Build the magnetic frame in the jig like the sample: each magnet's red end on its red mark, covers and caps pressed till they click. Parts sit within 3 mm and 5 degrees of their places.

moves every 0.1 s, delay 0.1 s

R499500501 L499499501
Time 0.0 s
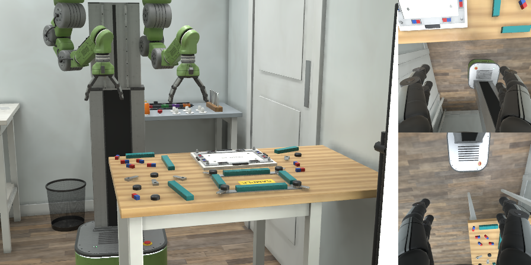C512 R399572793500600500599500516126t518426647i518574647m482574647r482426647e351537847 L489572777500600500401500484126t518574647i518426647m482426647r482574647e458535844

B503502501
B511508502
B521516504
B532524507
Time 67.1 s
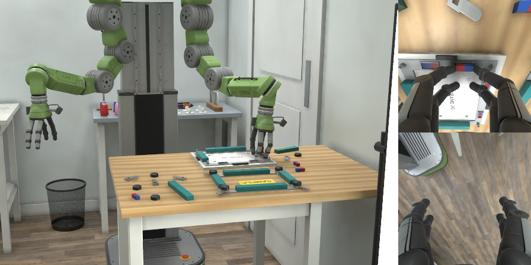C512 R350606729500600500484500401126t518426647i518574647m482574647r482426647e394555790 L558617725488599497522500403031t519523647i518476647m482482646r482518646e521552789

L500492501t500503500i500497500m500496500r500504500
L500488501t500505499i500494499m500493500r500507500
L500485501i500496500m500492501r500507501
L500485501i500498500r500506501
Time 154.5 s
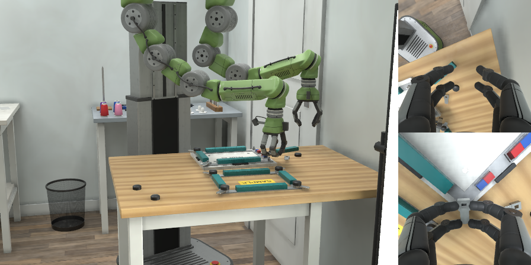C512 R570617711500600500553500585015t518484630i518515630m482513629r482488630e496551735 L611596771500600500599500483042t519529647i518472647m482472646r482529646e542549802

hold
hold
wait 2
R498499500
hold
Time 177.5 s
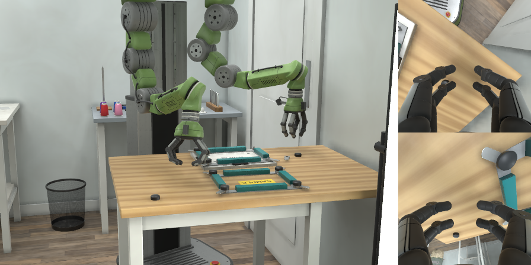C512 R490611656494596474597500477041t518471631i518528631m482528631r482472631e453568738 L597606766500600500570501572034t519525646i518475647m482475647r482525647e531551806

R474499445499487500500
R474500445499487500500
R474500444499486500500
R474502445499486500500
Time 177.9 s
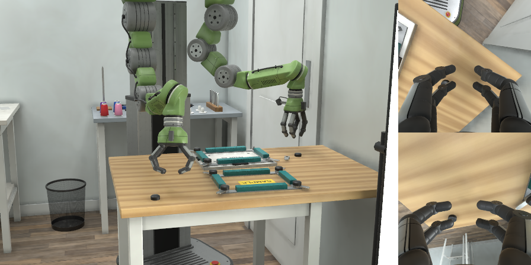C512 R479612632499596473600500497041t518471631i518528631m482528631r482472631e454564723 L597606766500600500570500572034t519525646i518475647m482475647r482525647e531551806

R477505450499488500500
R482509460499490500500
R488512473499493500500
R494514487
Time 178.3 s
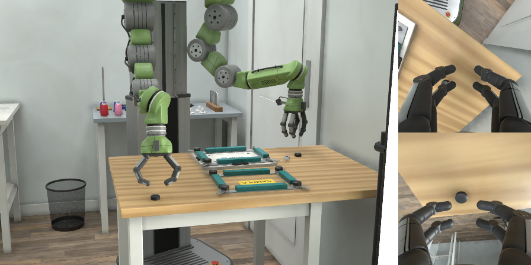C512 R470615612503596474599500513041t518471631i518528631m482528631r482472631e453556706 L597606766500600500570500572034t519525646i518475647m482475647r482525647e531551806

R498513496499499500500
R500510501 L500500501
R500506502
hold
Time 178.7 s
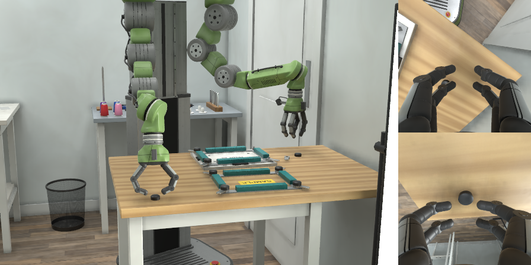C512 R469620610504596473599500515041t518471631i518528631m482528631r482472631e452554702 L597606766500600500570500572034t519525646i518475647m482475647r482525647e531551806

hold
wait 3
R501499501
hold
hold
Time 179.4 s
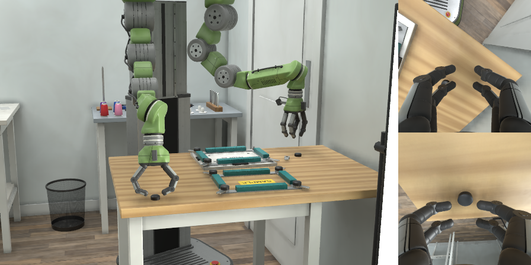C512 R469620610504596473599500515041t518471631i518528631m482528631r482472631e452555702 L597606766500600500570500572034t519525646i518475647m482475647r482525647e531551806

hold
R500505502t500507500i500494500m500494500r500506500
R501510502t500512500i500489500m500489500r500511500
R501509502t500503499i500496499m500496499r500504499
R500504501t500498500i500498500m500499500r500501500
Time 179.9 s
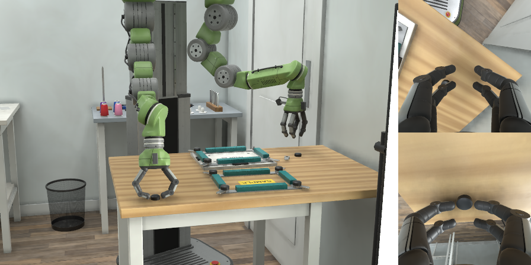C512 R470623610504596473599500515027t518479631i518522631m482522631r482478631e452555702 L597606766500600500570500572034t519525646i518475647m482475647r482525647e531551806

Rt500495500i500499500m500496500r500504500
Rt500500499i500495498m500495498r500505498
Rt500505498i500489496m500489496r500512496
Rt500511495i500483492m500485492r500516492
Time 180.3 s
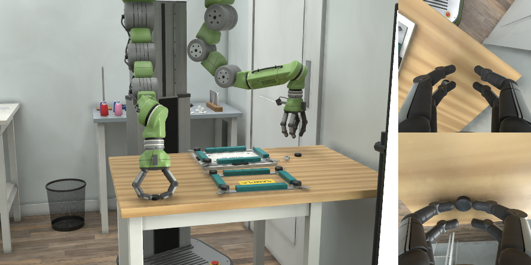C512 R470624610504596473599500515027t518476630i518519630m482518630r482482630e452555702 L597606766500600500570500572034t519525646i518475647m482475647r482525647e531551806

Rt500508497i500488495m500489495r500511495
Rt500506499i500493499m500497500r500503500
Rt500504500i500495500m500503504r500496504
Ri500495499m500504504r500495504
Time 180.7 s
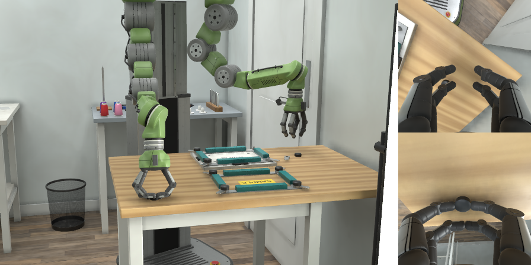C512 R470624610504596473599500515023t518478630i518517630m482508625r482492626e452555702 L597606766500600500570500572034t519525646i518475647m482475647r482525647e531551806

Rt500503499m500504502
R500500501t500502499i500495498r500497501
R500496501m500502501
R500492501t500502499i500496498m500502500r500498500
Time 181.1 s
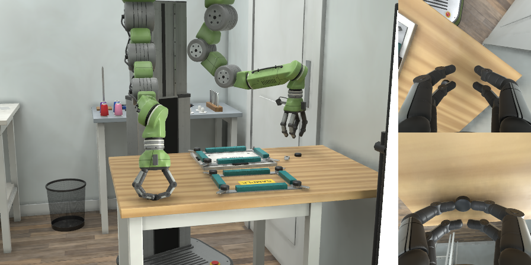C512 R470624610504596473599500515024t518478630i518517630m482512628r482488629e452555702 L597606766500600500570500572034t519525646i518475647m482475647r482525647e531551806

R502485503m500502501r500498501
R507480508500498500500t500502499i500497499m500502501r500498501
R517478518500495500500
R528479529500493500500
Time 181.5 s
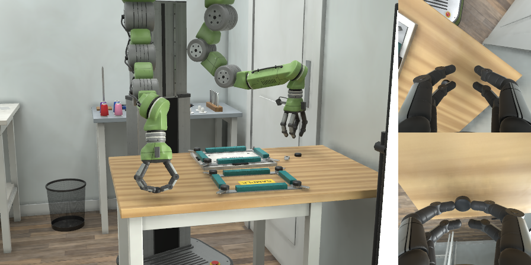C512 R471618611504596473599500516024t518477630i518517630m482514629r482486629e453556704 L597606766500600500570500572034t519525646i518475647m482475647r482525647e531551806

R537484538500491500500i500496498
R542489543500490500500m500500499r500501499
R544494545500489500500t500503499i500495497m500498499r500502499
R544498545501489500500t500504499i500494498m500497499r500503499
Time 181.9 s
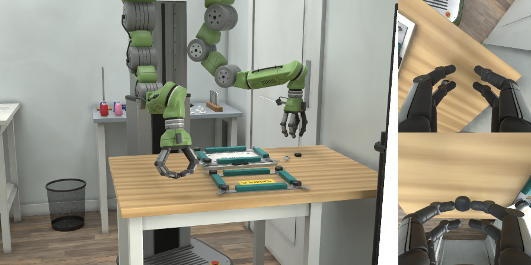C512 R488611628508596473595501530024t518477630i518517630m482514629r482486629e456561715 L597606766500600500570500572034t519525646i518475647m482475647r482525647e531551806

R544500545501489500500t500505498i500493497m500497499r500503499
R544500545501489499500
R544500545500489499500t500506498i500492497m500497499r500503499
R544500544500489500500m500498500r500502500
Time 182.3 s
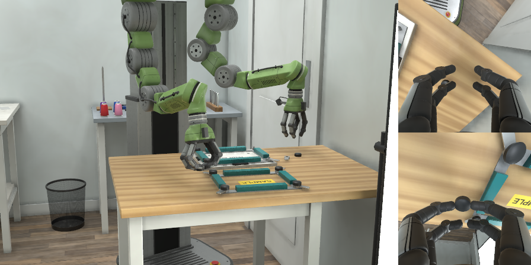C512 R507611647512596475589501545023t518478630i518517630m482511628r482489628e459564726 L597606766500600500570500572034t519525646i518475647m482475647r482525647e531551806

R544500545501488500500t500505499i500493498m500500501r500500501
R543500544501488499500t500504499i500494498r500498501
R543499544501489499500i500495498m500502501
R543500544501489499500t500503499i500495498m500502501r500498501
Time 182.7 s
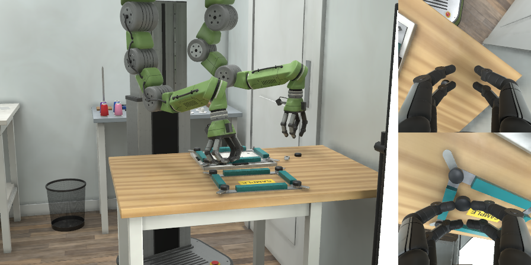C512 R526611667516596477580501560023t518478631i518517631m482511629r482489629e462565733 L597606766500600500570500572034t519525646i518475647m482475647r482525647e531551806

R543500544500489499500i500496499m500502501r500498501
R543500544500489500500m500502501
R544499544500489500500t500503499r500498501
R543499544501489499500
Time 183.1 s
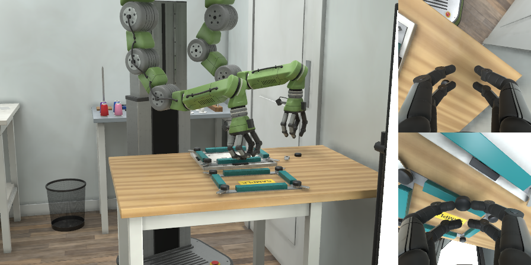C512 R546611686519596480570501572024t518478631i518518631m482513630r482487630e468565737 L597606766500600500570500572034t519525646i518475647m482475647r482525647e531551806

R543499543501489499500t500502499i500496498m500501500
R541500542501489499500
R534502536500491499500
R526504527500493499500i500497499
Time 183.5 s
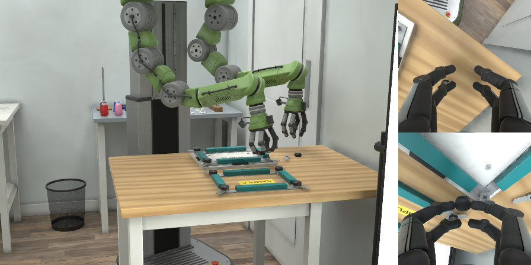C512 R562611702521596483559501581024t518478631i518517631m482514630r482486630e477562740 L597606766500600500570500572034t519525646i518475647m482475647r482525647e531551806

R515506516
R506506506501498499500
R500505502
R499503500
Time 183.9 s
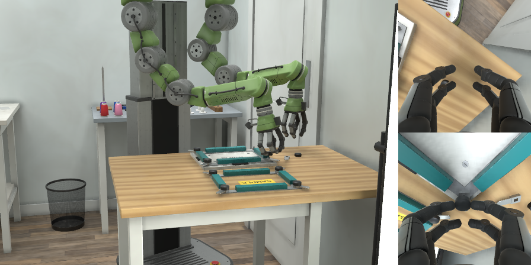C512 R570614710523596485553501585024t518478631i518518631m482514630r482486630e482561742 L598606766500600500570501572034t519525646i518475647m482475647r482525647e531551806

hold
R499500500
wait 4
R498499499
R497499499
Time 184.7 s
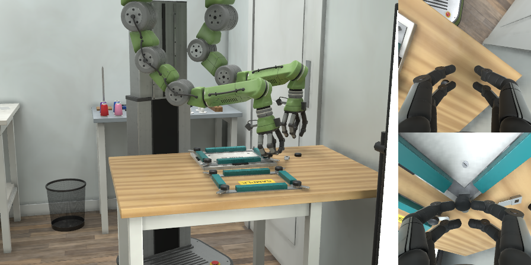C512 R570615710523596486553500585024t518478631i518518631m482514630r482486630e482561741 L597606766500600500570501572034t519525646i518475647m482475647r482525647e531551806

hold
hold
hold
R500499502
R501499504
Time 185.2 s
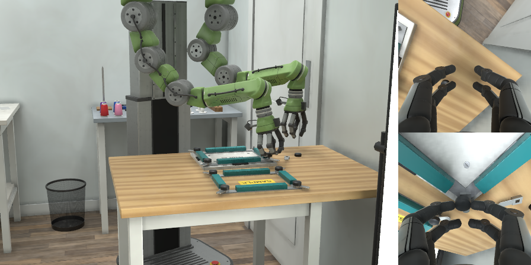C512 R570615710523596486553500585024t518478631i518518631m482514630r482486630e481561741 L597606766500600500570501572034t519525646i518475647m482475647r482525647e531551806

hold
R500499502
hold
hold
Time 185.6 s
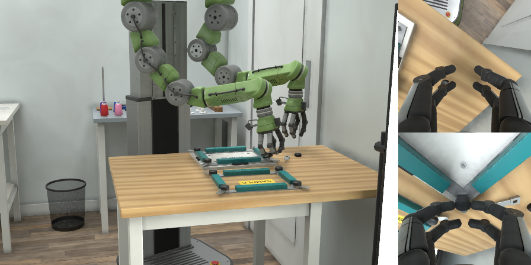C512 R571615711523596486553500585024t518478631i518518631m482514630r482486630e482561742 L597606766500600500570501572034t519525646i518475647m482475647r482525647e531551806

hold
R498501500
R498502500
R498504500
R499504500
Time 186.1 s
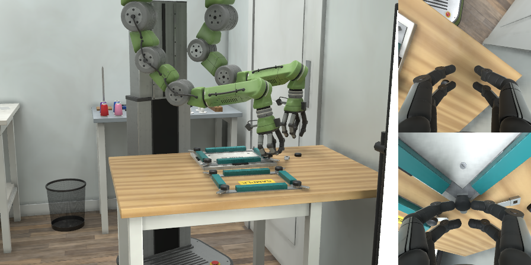C512 R570616711523596486553500585024t518478631i518518631m482514630r482486630e482561742 L597606766500600500570501572034t519525646i518475647m482475647r482525647e531551806

R499503500
hold
R498501501
hold
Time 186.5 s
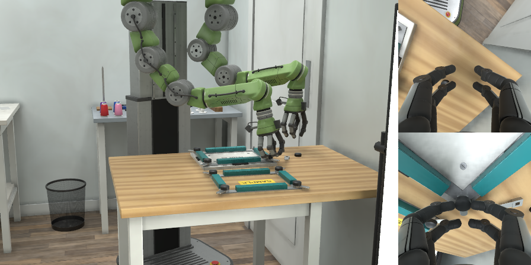C512 R571617711523596485553500585024t518478631i518518631m482514630r482486630e482561742 L598606766500600500570501572034t519525646i518475647m482475647r482525647e531551806

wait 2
Rt500501499i500498499
R499500500t500499500i500499500
Ri500501500m500501500r500499500
R498499500t500498500i500502500m500502500r500498500
R498495500t500498500i500503500m500503500r500497500
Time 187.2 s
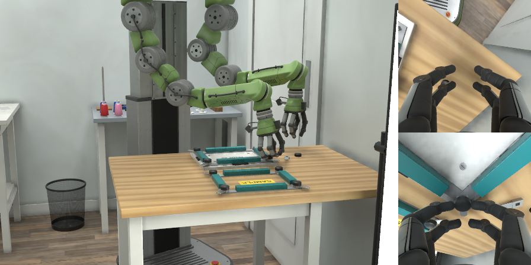C512 R570618711523596486553500585026t518476631i518518632m482514630r482486630e482561742 L597606766500600500570501572034t519525646i518475647m482475647r482525647e531551806

R499490500t500497500i500503500m500504500r500496500
R499485500t500495500i500507499m500510500r500490500
R499482500t500498499
R499482500t500500499r500493500
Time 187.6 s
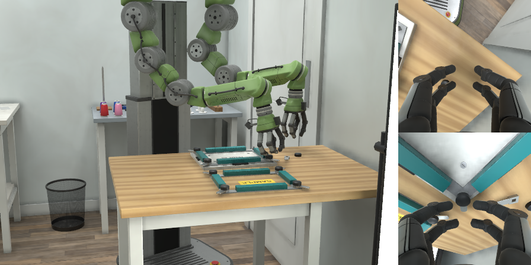C512 R570613711523596486553500585035t518472631i518523631m482521630r482479630e482561742 L597606766500600500570501572034t519525646i518475647m482475647r482525647e531551806

R499485501m500504501
R499489500
R499493500t500501500r500499500
hold
